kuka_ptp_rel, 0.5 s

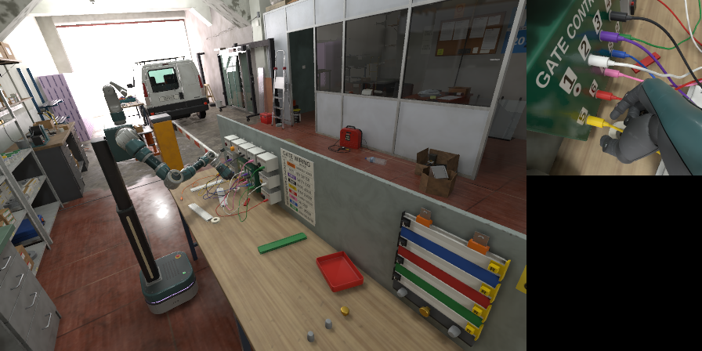R joints 30 30 -38 87 3 -80 140, 644 -226 981, 63 24 -74, 2 -95 -30, 15, tips 15 26 124, 15 68 125, 6 45 73, -10 40 67, -22 40 59. Torso joints 887. Base. Camera 79 -1814 1763, 40 80 -44, 86 -49 -11

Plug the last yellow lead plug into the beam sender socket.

PTP_REL {A1 -5.14, A2 3.88, A3 0.94, A4 10.52, A5 -3.38, A6 -1.08, A7 4.60}
SET_middle({middle_x 0.1, middle_y -1.0, middle_z 0.5})
SET_base({forward -0.3, left -0.1, turn_left -0.03})
